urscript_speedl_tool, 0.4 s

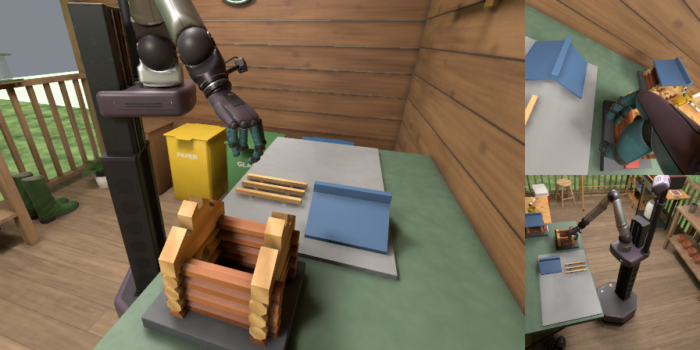R -35 228 554, 1 100 2, 77 1 -64, 34, tips 15 22 124, 24 71 126, 7 72 125, -10 40 66, -21 39 59. Base. Camera 438, 1 45 89, 100 -2 0

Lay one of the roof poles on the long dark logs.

speedl(in_tool([0.151, -0.057, 0.085, -0.01, -0.01, 0.72]), a=5)
rq_move(164)
set_thumb([0.000, 0.000, 0.000])
set_index([0.000, 0.000, 0.000])
set_middle([0.000, 0.000, 0.000])
set_ring([0.000, 0.000, 0.000])
set_little([0.000, 0.000, 0.000])
set_base([0.000, 0.000, 0.000])
